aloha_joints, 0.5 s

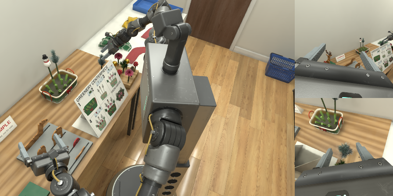R joints 72 104 -117 101 -4 6 -101, 354 -655 219, 66 8 -75, 12 -99 -1, 75. L joints 22 47 8 127 -56 5 -121, 512 246 513, 57 -82 -7, -79 -53 -30, 110. Torso joints 928. Base. Camera 262 736 1295, -13 -68 -72, -99 5 14
[0.383, 0.818, 0.141, 2.218, -0.976, 0.087, -2.115, 1.00, 1.251, 1.814, -2.048, 1.762, -0.068, 0.100, -1.766, 0.68, 0.928, 0.000, 0.000, 0.000]

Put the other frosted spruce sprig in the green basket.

[0.380, 0.819, 0.144, 2.221, -0.975, 0.088, -2.113, 1.00, 1.205, 1.663, -2.239, 1.645, 0.186, 0.090, -1.709, 0.68, 0.928, 0.000, 0.000, 0.000]
